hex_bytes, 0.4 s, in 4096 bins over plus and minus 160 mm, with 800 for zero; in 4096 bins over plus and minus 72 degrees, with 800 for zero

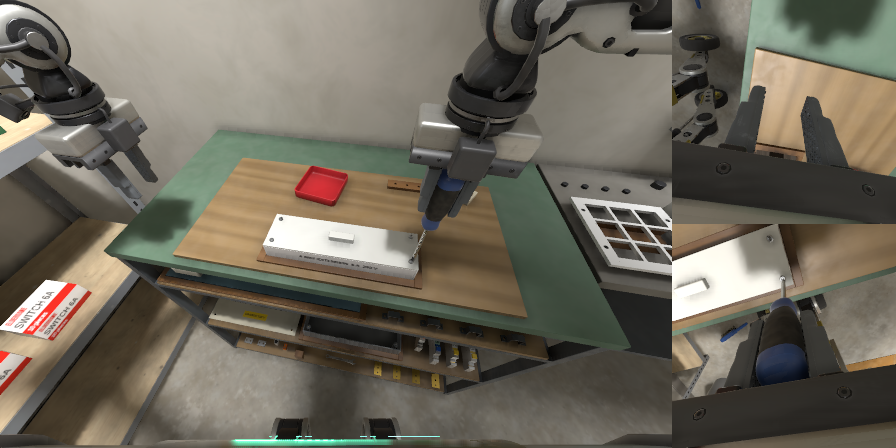R 140 239 234, 0 100 0, 97 0 -25, 29. L -339 281 324, 0 100 0, 19 0 98, 33. Base. Head 0 50. Camera 450, 0 77 64, 100 0 0

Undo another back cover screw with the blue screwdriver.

8017EB8007FD7FDD47FFF800800800800800800B3A800800800800800
